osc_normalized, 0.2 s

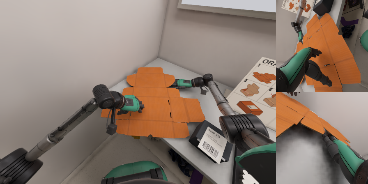R 571 -372 761, 14 27 -95, 47 83 30, 29, tips 55 104 75, 27 143 96, 4 154 102, -17 144 98, -39 121 88. L 394 -19 848, 28 12 -95, -7 99 10, 96, tips 15 12 123, 21 -106 124, 4 -107 126, -13 -107 122, -28 -104 102. Base. Head -9 40. Camera 145 -13 1278, 66 -12 -74, -15 -99 2

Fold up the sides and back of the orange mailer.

[0.000, 0.000, 0.000, 0.000, 0.000, 0.000, 0.40, 0.000, 0.000, 0.000, 0.000, 0.000, 0.000, 0.000, 0.000, 0.000, 0.000, 0.000, 0.000, 0.000, 0.000, 0.000, 0.087, -0.178, -0.010, -0.059, -0.025, -0.198, -1.00, 0.000, 0.000, 0.000, 0.000, 0.000, 0.000, 0.000, 0.000, 0.000, 0.000, 0.000, 0.000, 0.000, 0.000, 0.000, 0.000, 0.000, 0.000, 0.000, 0.000]
